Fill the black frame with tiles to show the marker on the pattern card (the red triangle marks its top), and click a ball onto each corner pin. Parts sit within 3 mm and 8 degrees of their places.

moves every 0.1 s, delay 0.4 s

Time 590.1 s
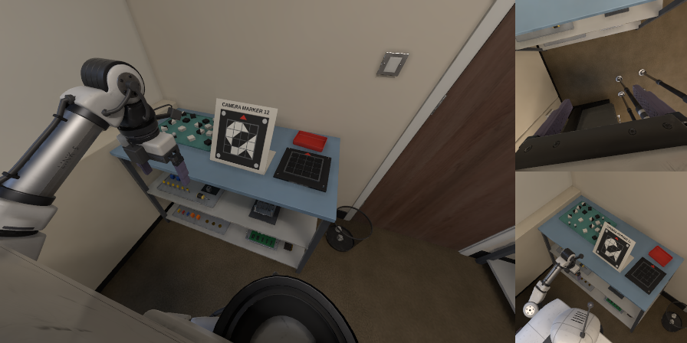C545 R444586329500600499595500467110e419567252 E519545

hold
B504502502
B513506509
B526512517
B538519525
B547524531
B553527536
B556528538
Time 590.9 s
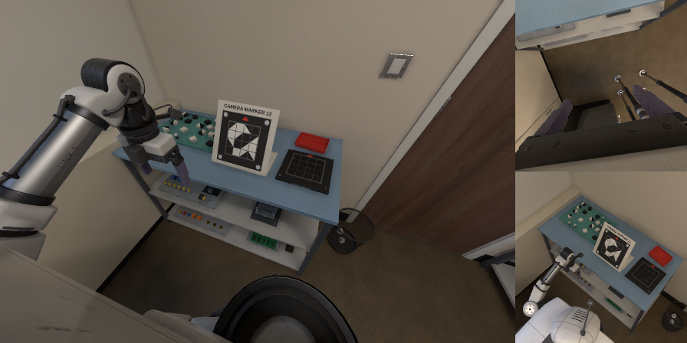C544 R444585329500600500595500467110e419567253 E519545

B555528537
B550525533
B543521528
B533516522
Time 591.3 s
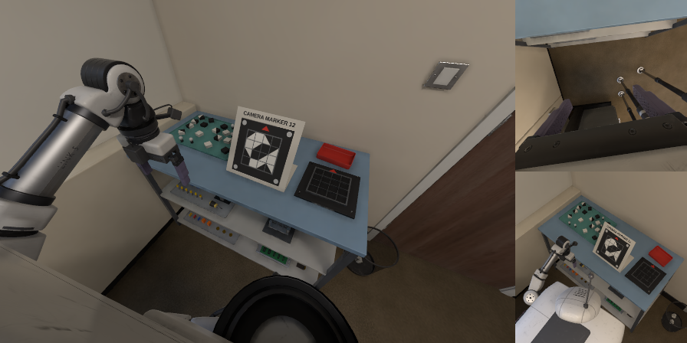C545 R444586329500600499595500467110e420567250 E519545

B520510514
B508505506
B504504504
B508509507
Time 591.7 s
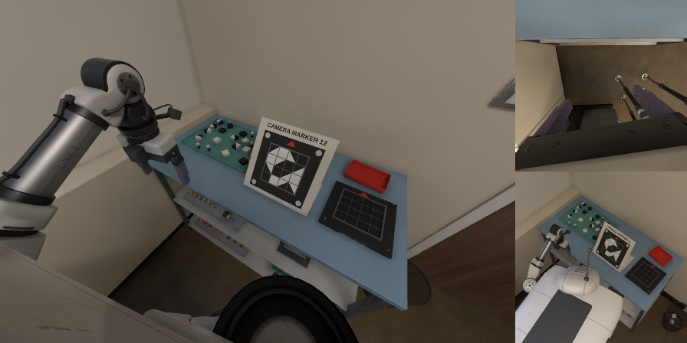C545 R444586329500600499595499467110e419567252 E519545

B515516513
B522523518
B528529523
B533534526
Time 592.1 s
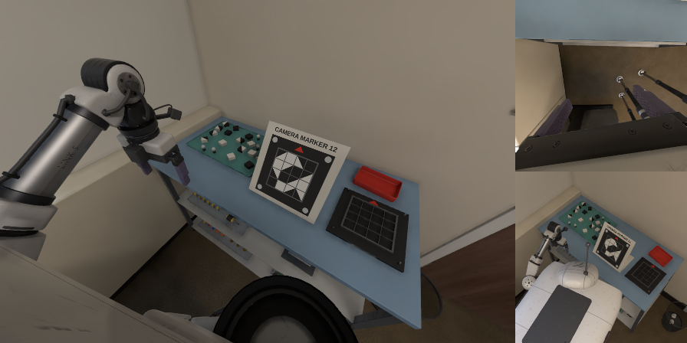C544 R444585329500600500595500467110e419567253 E519545

B536538529
B538541532
B539543533
B539543533
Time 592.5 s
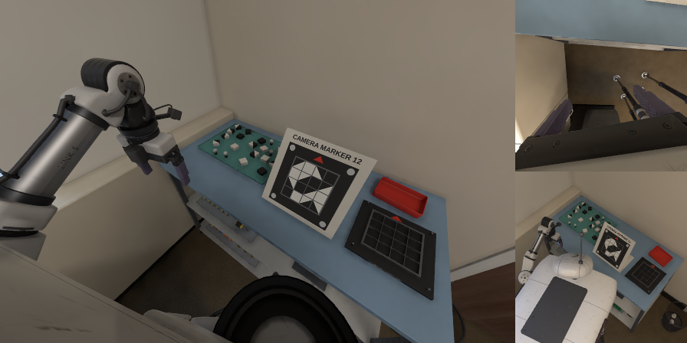C545 R444586329500600500595500467110e419567252 E519545

B539543533
B538541532
B535539530
B532535527
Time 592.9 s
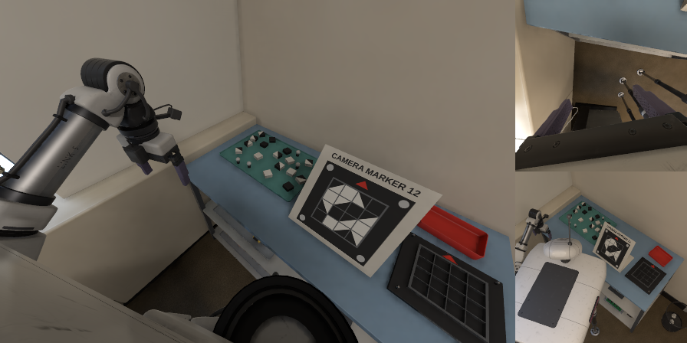C545 R444586329500600499595499467110e419567252 E519545

B528530524
B523524519
B517518514
B511511509
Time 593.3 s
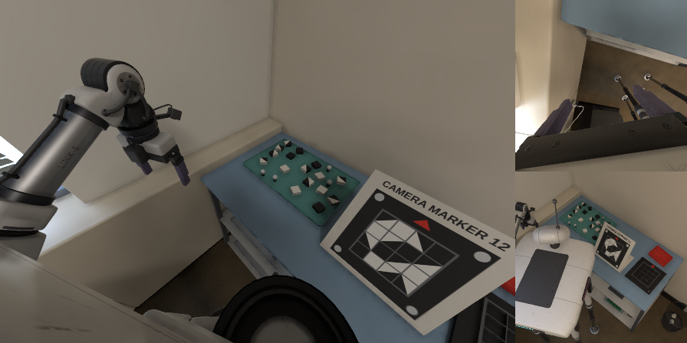C545 R444586329500600499595499467110e419567252 E519545

B505505505
hold
hold
hold
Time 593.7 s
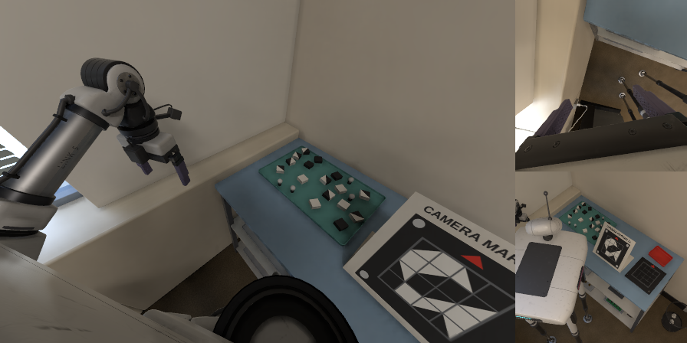C545 R444586329501600499595499467110e419567252 E519545

hold
E499500
E486498
E459494
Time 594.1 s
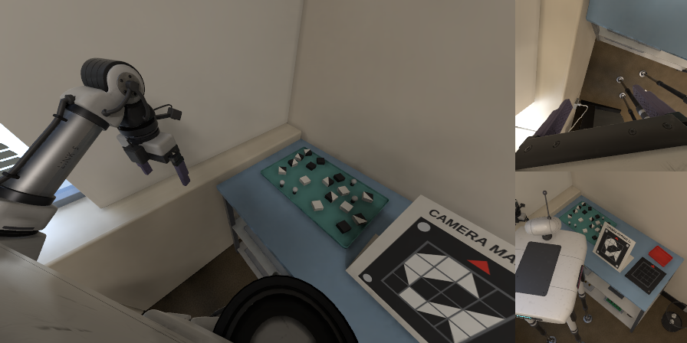C545 R444586329500600499595499467110e419567252 E519545

E425490
E393485
E370482
E358481
E361481
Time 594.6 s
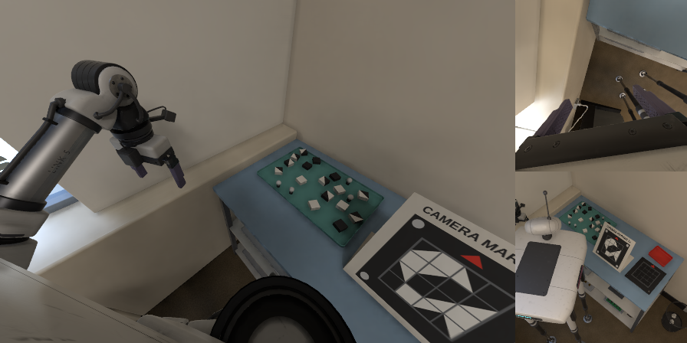C544 R435586323500600499597500476110e418567244 E514544

E378483
E407487
E443492
hold
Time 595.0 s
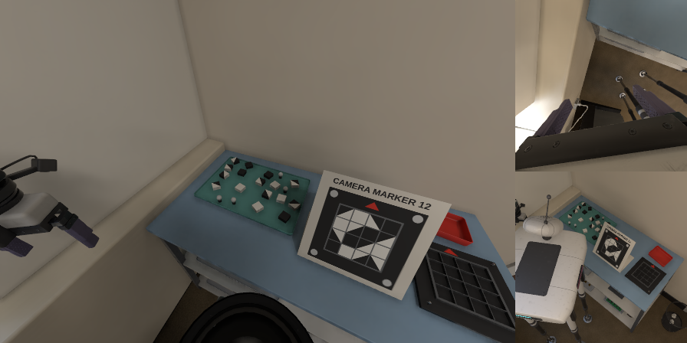C540 R402587283501600500598499521110e420568205 E487541

hold
hold
hold
hold
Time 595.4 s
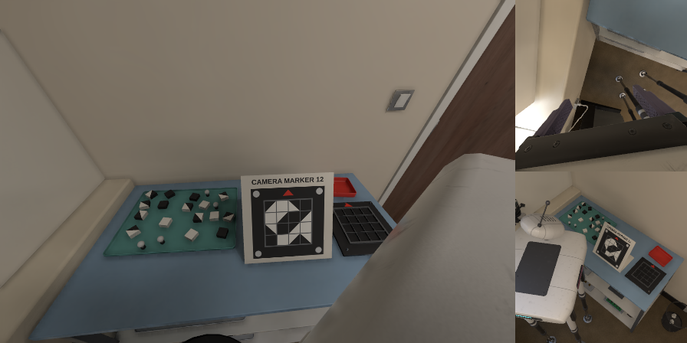C537 R389588234501600500579499562110e440569171 E462537

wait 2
R500495500e500495500
R500487500e500487500
R500479500e500480500
R500474500e499476501
R500473500e499475501
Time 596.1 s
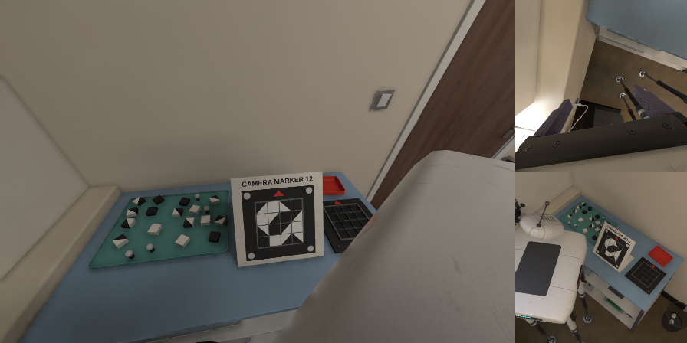C536 R389588229501600500576499564110e442569169 E460537

R500475500e500476500
R500478500e500478500
R500484500e501481499
R500492500e501488499
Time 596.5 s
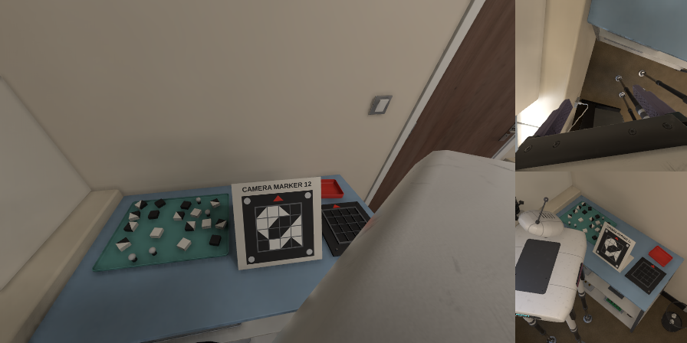C536 R389587229501600500576499564110e442569169 E460537

hold
hold
hold
hold
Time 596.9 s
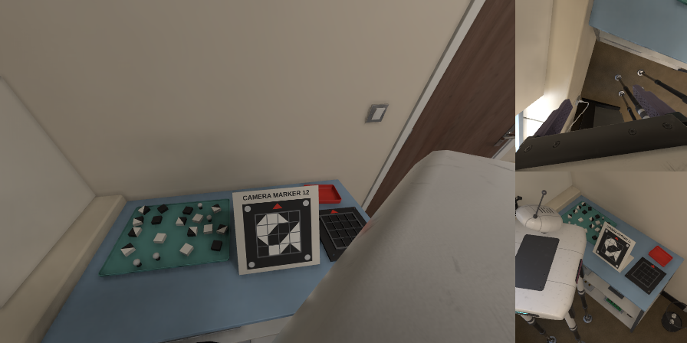C536 R389588229501600500576500564110e442569169 E460537

R501499510e500489502
R502500522e500476505
R504502540500499500500e499458512
R505505553500498500500e492454521
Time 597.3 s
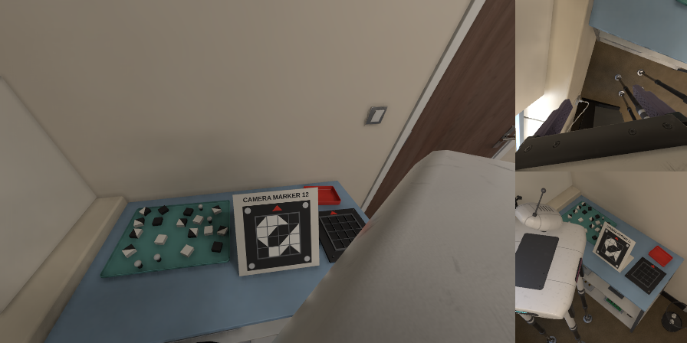C536 R389588229501600500576499564110e442569169 E460537

R506507560500497500500e481468527
R506510562501497500500e472484531
R505513562501497500500e464500533
R506516562501497500500e463503536
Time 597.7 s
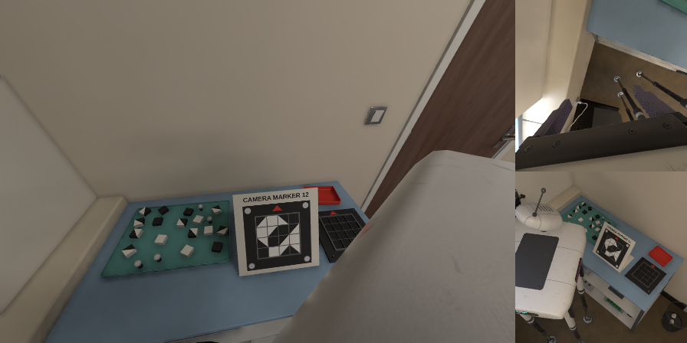C536 R389589238501600500576499565110e442560171 E460537

R506519561501496500500e467501538
R506521560501496501500e470499542
R505523559501496501500e472501544
R505525558501496500500e474503546
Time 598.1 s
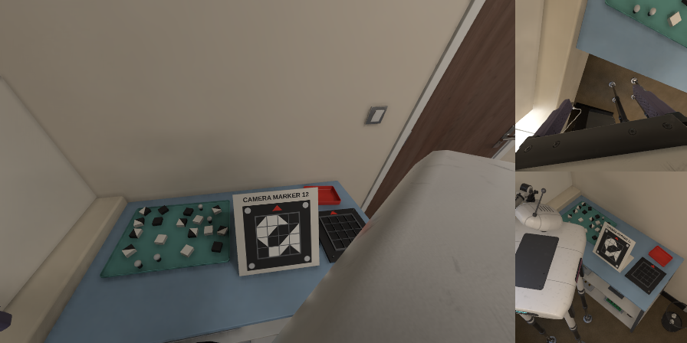C536 R392594267501600500573499569110e427552188 E460537

R505527557501496500500e476506547
R505529556501497500500e478509548
R505531555501497501500e480512550
R504533553501497501500e483514549
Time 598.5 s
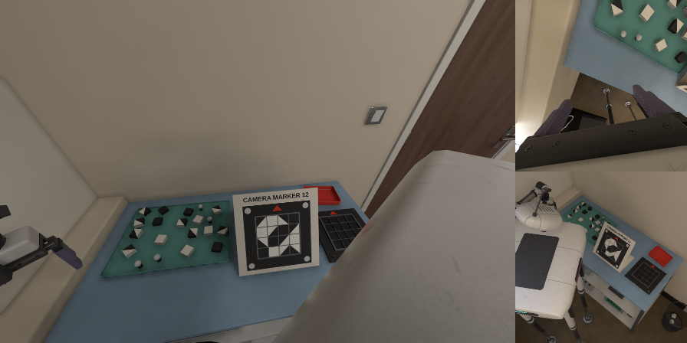C536 R395602289501600500569500572110e417551202 E460537

R504533550501497500500e487515547
R504531545
R503524533
R501515521
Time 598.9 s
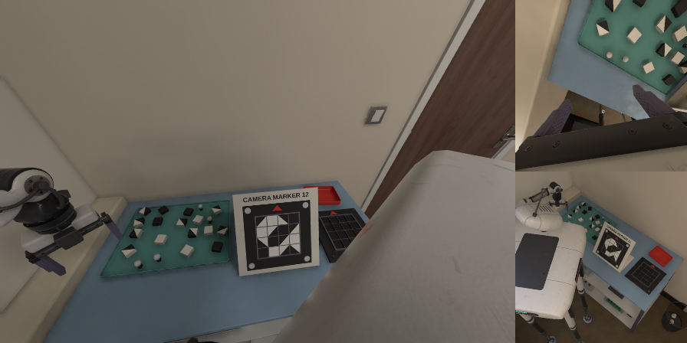C536 R398616315501600500565500576110e406556228 E460537

R500507509500499501500
R500502503
hold
hold
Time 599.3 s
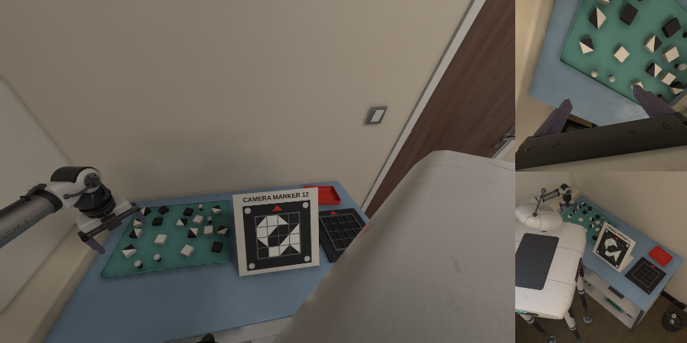C536 R399626331501600500563499577110e404561240 E460537

R493501507501503500460
R484503515500507500460
R475510524500515500460e498512527
R470517530500523500500e499517533
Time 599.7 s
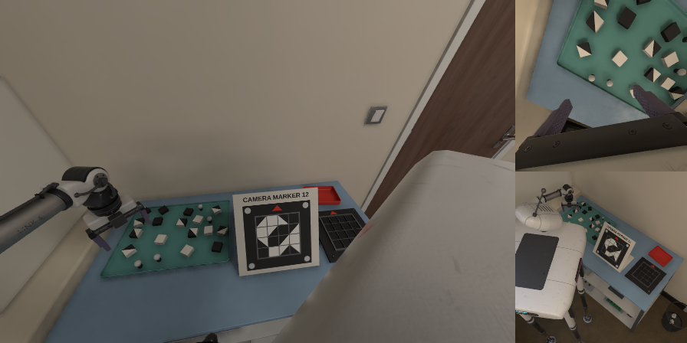C536 R399628333500600500563500578110e403562243 E460537

R470524530500529501460e500522535
R472529528500532501460e502523533
R474533526501534501468e503525532
R475535524501533501500e505525531
